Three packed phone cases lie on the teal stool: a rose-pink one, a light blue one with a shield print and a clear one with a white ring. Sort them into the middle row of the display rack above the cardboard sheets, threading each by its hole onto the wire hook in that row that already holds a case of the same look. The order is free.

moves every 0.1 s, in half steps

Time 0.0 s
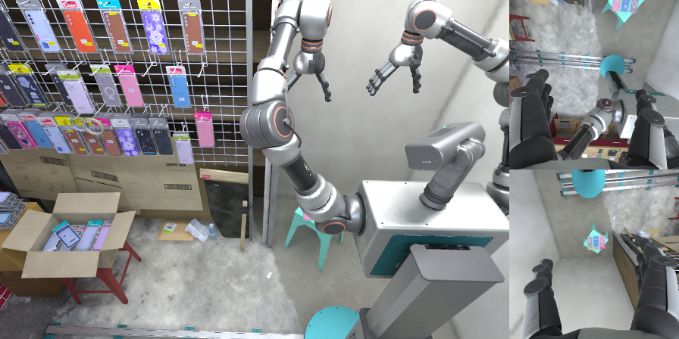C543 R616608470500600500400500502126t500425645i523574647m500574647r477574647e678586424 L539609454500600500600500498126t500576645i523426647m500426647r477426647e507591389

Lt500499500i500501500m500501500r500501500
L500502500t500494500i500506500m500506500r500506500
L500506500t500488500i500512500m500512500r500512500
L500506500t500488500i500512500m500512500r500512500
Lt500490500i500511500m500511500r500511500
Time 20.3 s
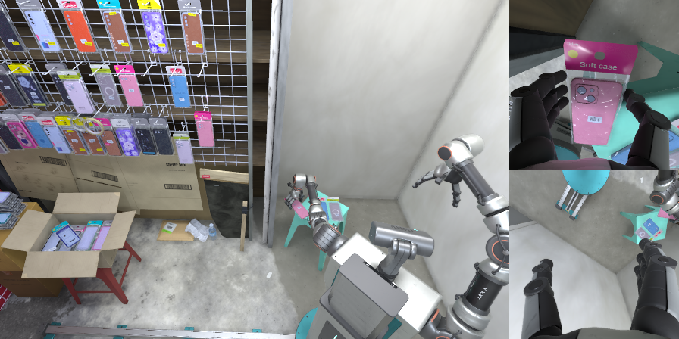C543 R681706442500600500435500576126t500425645i523574647m500574647r477574647e690684365 L571885579495600498587505549085t500555645i523452647m500452647r477452647e592829498

Lt500492500i500502500m500502500r500502500
Lt500485500i500504500m500504500r500504500
Lt500484500i500505500m500505500r500505500
Lt500484500i500508500m500508500r500508500
Li500509500m500509500r500509500
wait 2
L502476498
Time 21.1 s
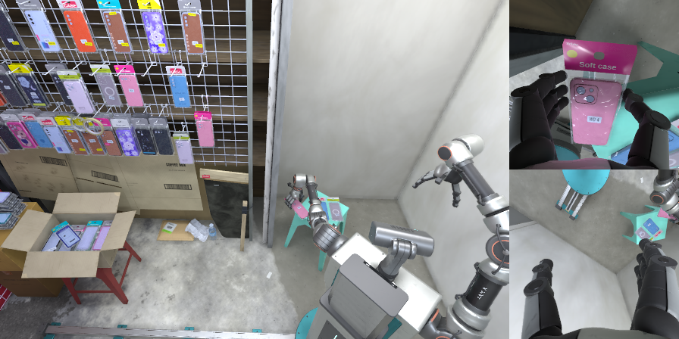C543 R681706442500600500435500576126t500425645i523574647m500574647r477574647e690684365 L571885579495600498587505549082t500552645i523452647m500452647r477452647e592829498

L505450495502502500500
L514426485506504497500
L524410477511506496500t500488499i500508500m500507500r500507500
L534402473516510499500m500507500e533522471
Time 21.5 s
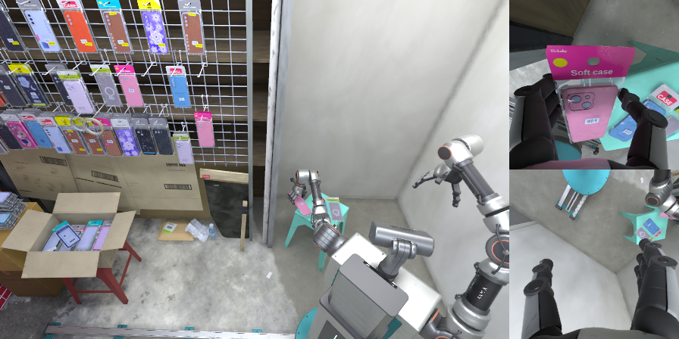C543 R681706442500600500435500576126t500425645i523574647m500574647r477574647e690684365 L575867575497600505589500546070t500546645i523458646m500458646r477458647e597831495

L540400474520514500500m500507500r500507500
L545402477525518502500t500487499
L547402481525520503500
L550402483525520503500e556492485
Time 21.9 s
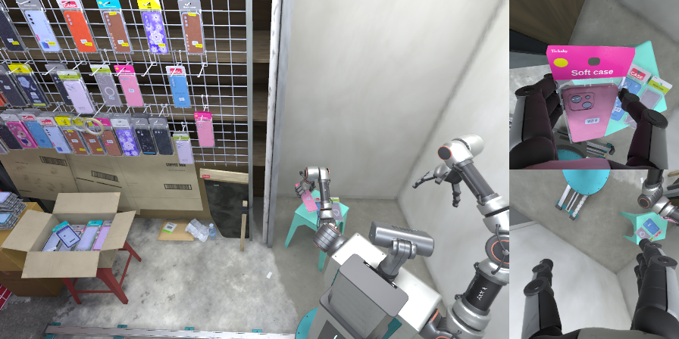C543 R681706442500600500435500576126t500425645i523574647m500574647r477574647e690684365 L585845571497597525594494533069t500546645i523459646m500459646r477459647e605834489

L552402482527518503500e581476487
L549402481527518503500e593464487
L548402483527520503500e595454486
L548404483527518503500e593446485
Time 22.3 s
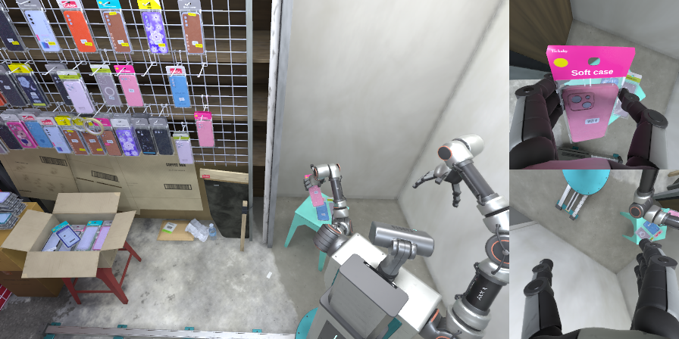C543 R681706442500600500435500576126t500425645i523574647m500574647r477574647e690684365 L596823567501589545598491517069t500546645i523459646m500459646r477459647e624827486

L550404483527518503500e592440481
L549404481525518503500e589432477
L547404481525518503500e587424474
L545404481527518503500e580422471
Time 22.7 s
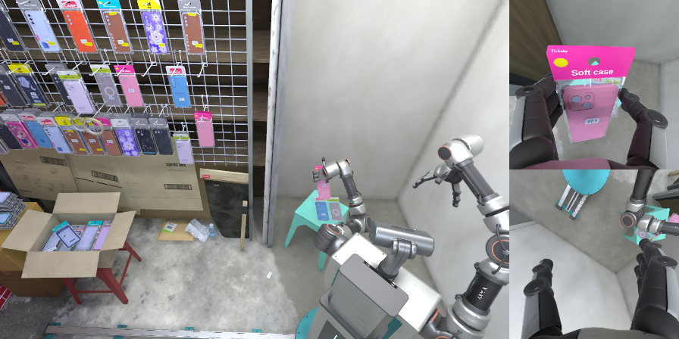C543 R681706442500600500435500576126t500425645i523574647m500574647r477574647e690684365 L607801563506578562600491502069t500546645i523459646m500459646r477459647e644812481

L545404479525516503500e558438475
L545404477525516502500
L545404477524516500500
L545404477522516500500
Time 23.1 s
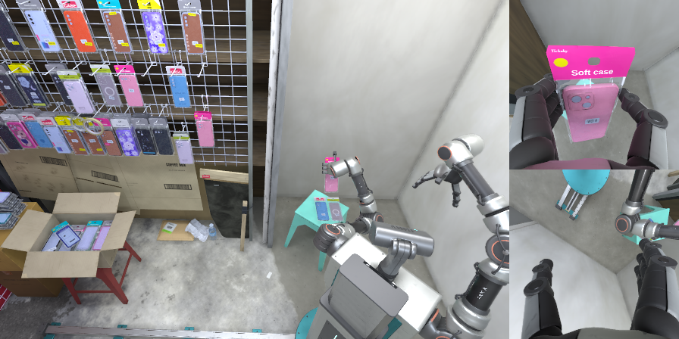C543 R681706442500600500435500576126t500425645i523574647m500574647r477574647e690684365 L617780559514565574599493488069t500546645i523459646m500459646r477459647e654801477

L544404476522516498500
L544404474522516498500
L542404474520516498500
L542404472520516496500e516454497
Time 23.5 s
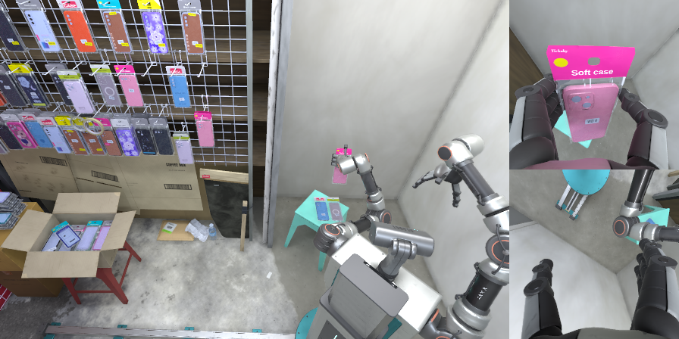C543 R681706442500600500435500576126t500425645i523574647m500574647r477574647e690684365 L627758553524552582597495475069t500546645i523459646m500459646r477459647e659791475

L542404472520516496500
L539404470517514495500
L539404468517514495500
L539404468517514495500
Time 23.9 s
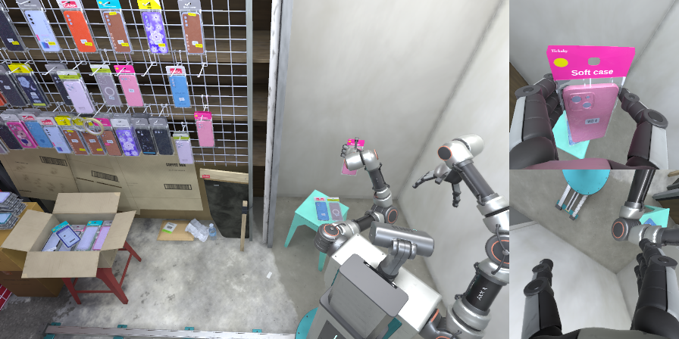C543 R681706442500600500435500576126t500425645i523574647m500574647r477574647e690684365 L636736546534540585593496464069t500546645i523459646m500459646r477459647e662779473

L541404468517514493500e507450495
L539406466515514493500e506452497
L536406465515512493500e506446491
L538404464515512491500
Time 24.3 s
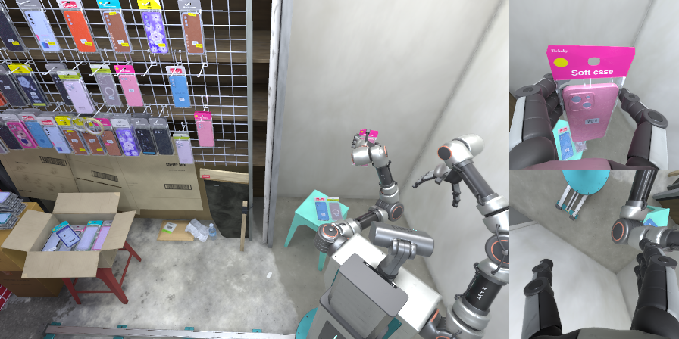C543 R681706442500600500435500576126t500425645i523574647m500574647r477574647e690684365 L643718540543530585590496456069t500546645i523459646m500459646r477459647e664767471

L536404463513514492500
L536406463513514492500
L538406464515514491500
L538404464515512493500
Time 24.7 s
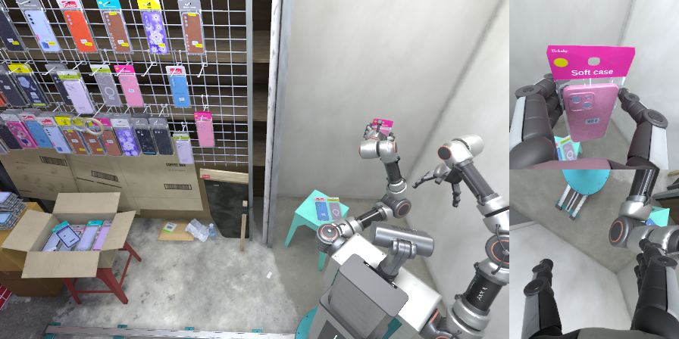C543 R681706442500600500435500576126t500425645i523574647m500574647r477574647e690684365 L653693531554517582584496446069t500546645i523459646m500459646r477459647e666754466

L536404465513512494500
L536404465513512492500e491454496
L536404465515514491500e487462506
L537406467515514491500e486458503
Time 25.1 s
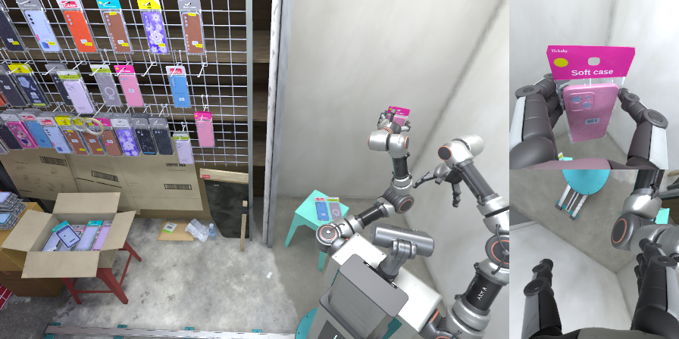C543 R681706442500600500435500576126t500425645i523574647m500574647r477574647e690684365 L661672523562506578578497438069t500546645i523459646m500459646r477459647e664743464

L536406465515512491500e483458507
L536408463515512491500e483462507
L533416467513512492500e480466514
L526436477511510494500e484474511
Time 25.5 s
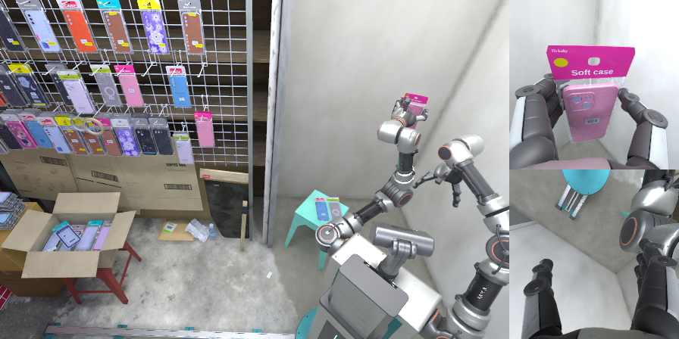C543 R681706442500600500435500576126t500425645i523574647m500574647r477574647e690684365 L669652515569496573573499431069t500546645i523459646m500459646r477459647e660734466

L518456487508508497500e490480502
L509478492504504497500
hold
L500500500
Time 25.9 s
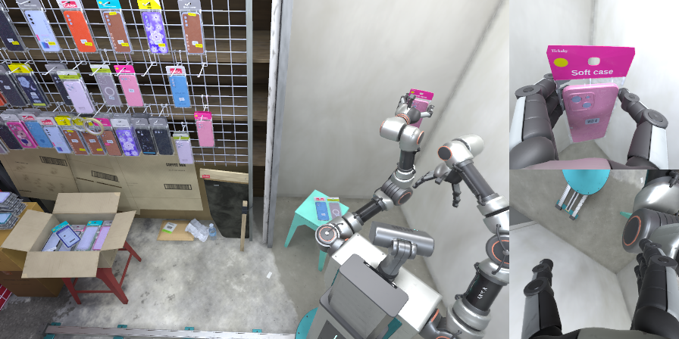C543 R681706442500600500435500576126t500425645i523574647m500574647r477574647e690684365 L671648513570493571571500430069t500546645i523459646m500459646r477459647e658731466

hold
hold
B498502503
B494506507
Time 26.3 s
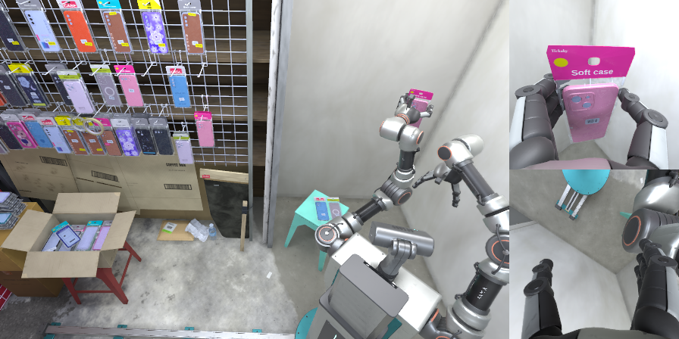C543 R681706442500600500434500575126t500425645i523574647m500574647r477574647e690684366 L670648514570493571571500430069t500546645i523459646m500459646r477459647e658731466

B489510511
B484514515
B480519520
B476523524
